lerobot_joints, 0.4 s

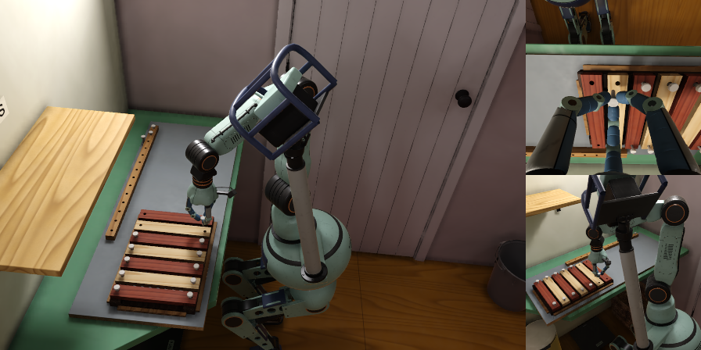R joints -33 -21 124 -9 66 -19, 258 134 109, 0 -1 -100, 58 81 0, 11, tips 0 -13 146, 11 7 146, -12 7 146. Torso joints 56. Base. Camera 182 1256 1262, -7 -76 -65, -100 3 6
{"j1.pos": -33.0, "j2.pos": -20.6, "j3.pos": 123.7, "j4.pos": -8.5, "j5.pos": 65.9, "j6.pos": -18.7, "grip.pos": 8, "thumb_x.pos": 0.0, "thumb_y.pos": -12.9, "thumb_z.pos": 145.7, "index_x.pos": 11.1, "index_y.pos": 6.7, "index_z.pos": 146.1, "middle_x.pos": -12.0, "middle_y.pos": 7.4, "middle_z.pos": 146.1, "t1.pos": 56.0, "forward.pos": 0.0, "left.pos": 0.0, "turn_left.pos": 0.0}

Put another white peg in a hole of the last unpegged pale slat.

{"j1.pos": -34.6, "j2.pos": -20.0, "j3.pos": 123.9, "j4.pos": -8.3, "j5.pos": 65.2, "j6.pos": -17.2, "grip.pos": 0, "thumb_x.pos": 0.0, "thumb_y.pos": -0.4, "thumb_z.pos": 138.8, "index_x.pos": -5.8, "index_y.pos": -3.4, "index_z.pos": 135.3, "middle_x.pos": 5.0, "middle_y.pos": -2.4, "middle_z.pos": 135.8, "t1.pos": 56.0, "forward.pos": -0.2, "left.pos": 0.1, "turn_left.pos": 0.0}
